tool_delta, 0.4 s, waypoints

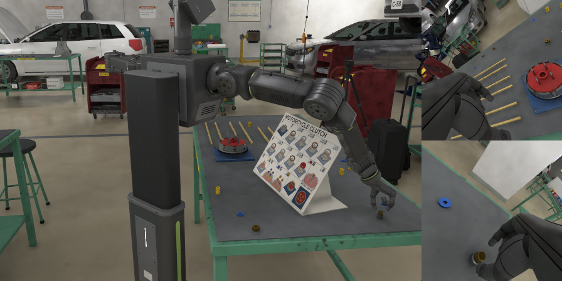R 584 614 1139, 0 100 0, 99 0 -11, 18, tips 13 18 104, 13 61 105, 5 36 63, -8 34 55, -18 32 49. L -65 366 1845, 0 100 0, -91 0 -41, 34, tips 13 -8 105, 13 -71 105, 5 -37 62, -8 -34 56, -18 -33 50. Base. Camera 1504, 0 31 95, 100 0 0

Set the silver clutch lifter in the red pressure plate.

R500499516500500500499t500501500i500500500m500499500r500500500l500500500 L500500500t500500500m500500500r500499500l500500500 B500500500
